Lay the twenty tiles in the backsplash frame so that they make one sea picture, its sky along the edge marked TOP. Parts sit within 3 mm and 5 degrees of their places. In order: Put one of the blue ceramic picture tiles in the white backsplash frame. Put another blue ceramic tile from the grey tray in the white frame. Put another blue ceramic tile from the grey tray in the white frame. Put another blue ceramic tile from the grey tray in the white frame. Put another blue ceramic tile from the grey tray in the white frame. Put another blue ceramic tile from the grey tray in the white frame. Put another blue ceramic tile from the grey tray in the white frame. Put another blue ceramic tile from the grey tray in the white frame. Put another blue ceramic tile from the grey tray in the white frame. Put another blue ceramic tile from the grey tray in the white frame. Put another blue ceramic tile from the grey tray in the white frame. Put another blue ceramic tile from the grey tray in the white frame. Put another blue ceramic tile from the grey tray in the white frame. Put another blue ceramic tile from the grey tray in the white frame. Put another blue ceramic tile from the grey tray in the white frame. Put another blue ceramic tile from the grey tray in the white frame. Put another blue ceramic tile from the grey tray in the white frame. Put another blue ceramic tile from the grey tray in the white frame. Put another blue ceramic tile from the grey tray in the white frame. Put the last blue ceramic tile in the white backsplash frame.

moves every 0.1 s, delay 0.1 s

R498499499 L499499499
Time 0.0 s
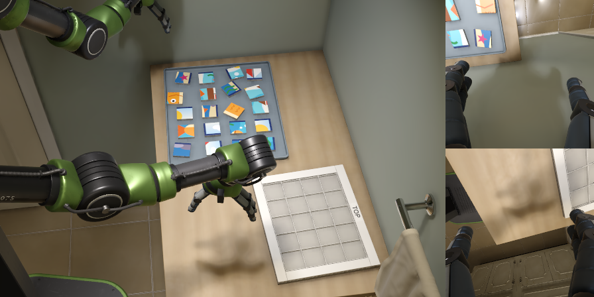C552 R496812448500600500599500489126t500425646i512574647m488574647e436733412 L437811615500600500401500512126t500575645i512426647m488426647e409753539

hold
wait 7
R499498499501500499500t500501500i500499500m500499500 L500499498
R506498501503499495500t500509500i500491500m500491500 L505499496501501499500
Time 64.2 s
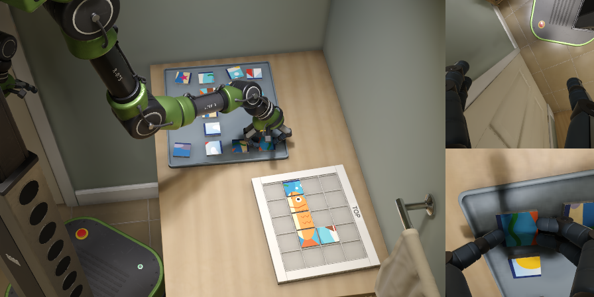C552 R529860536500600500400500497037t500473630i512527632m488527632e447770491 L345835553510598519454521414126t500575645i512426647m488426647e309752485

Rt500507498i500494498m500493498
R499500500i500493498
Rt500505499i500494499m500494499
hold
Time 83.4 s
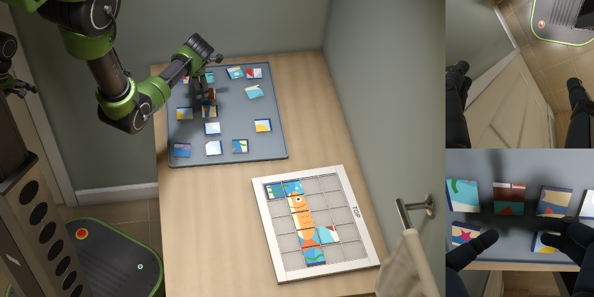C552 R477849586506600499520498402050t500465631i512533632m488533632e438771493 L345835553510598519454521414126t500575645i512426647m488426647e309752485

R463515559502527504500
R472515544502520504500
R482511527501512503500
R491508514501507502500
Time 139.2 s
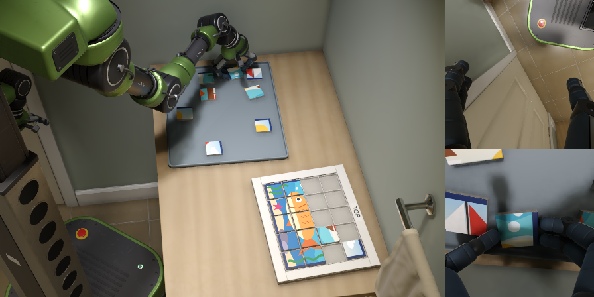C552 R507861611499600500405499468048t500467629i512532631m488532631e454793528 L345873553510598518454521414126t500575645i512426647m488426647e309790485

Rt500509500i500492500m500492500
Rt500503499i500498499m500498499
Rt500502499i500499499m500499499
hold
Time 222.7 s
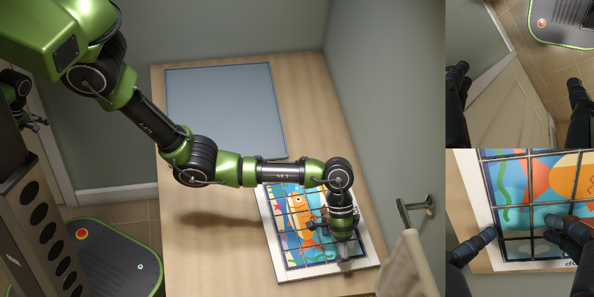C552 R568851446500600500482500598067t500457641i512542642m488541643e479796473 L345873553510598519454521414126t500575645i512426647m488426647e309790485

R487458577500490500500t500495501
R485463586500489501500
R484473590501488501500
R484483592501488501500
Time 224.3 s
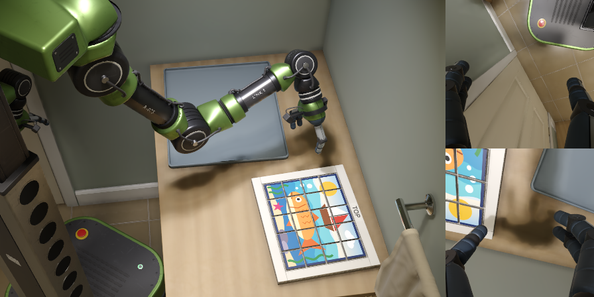C552 R557835523500600500451500587089t500446645i512553646m488553647e473797500 L345873553510598518454521414126t500575645i512426647m488426647e309790485

hold
hold
hold
hold
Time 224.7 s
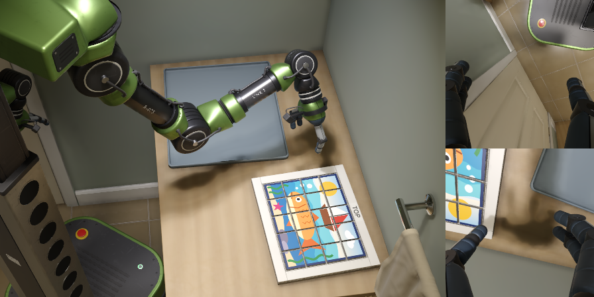C552 R557835523500600500451500587089t500446645i512553646m488553647e473797500 L345873553510598518454521414126t500575645i512426647m488426647e309790485

hold
R499499500
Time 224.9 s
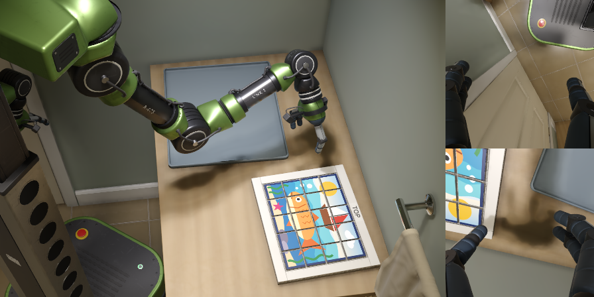C552 R557835523500600500451500587089t500446645i512553646m488553647e473797500 L345873553510598518454521414126t500575645i512426647m488426647e309790485

done
